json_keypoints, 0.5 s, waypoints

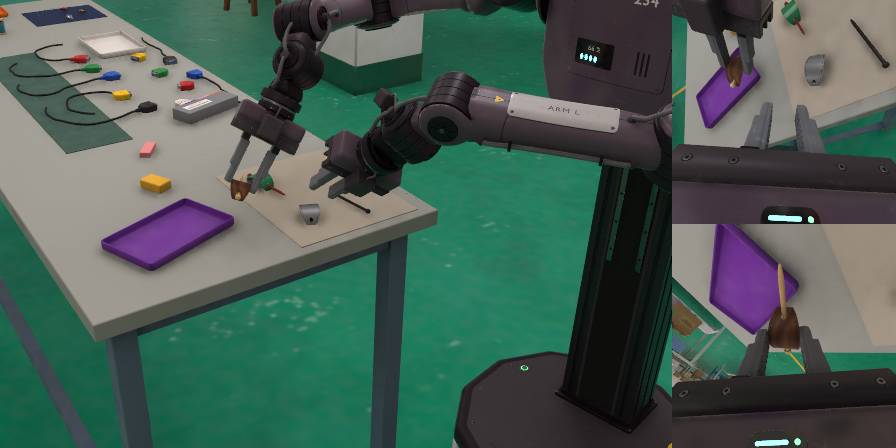R 553 -402 85, 60 -1 -80, -62 62 -48, 33. L 505 -257 109, 4 -77 -64, -73 42 -54, 24. Camera 1278 530 655, -62 -61 -49, -71 71 1
{"right": {"points": [481.0, -400.1, 180.9, 569.6, -418.1, 97.7, 536.9, -385.6, 72.5]}, "left": {"points": [500.5, -165.0, 186.3, 488.6, -247.8, 97.4, 521.1, -266.3, 121.4]}}

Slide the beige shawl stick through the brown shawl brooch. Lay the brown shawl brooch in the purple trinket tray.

{"right": {"points": [603.0, -450.5, 181.4, 655.9, -460.4, 73.7, 645.7, -443.3, 69.0]}, "left": {"points": [500.9, -164.2, 185.9, 488.8, -247.1, 97.0, 521.4, -265.5, 121.0]}}
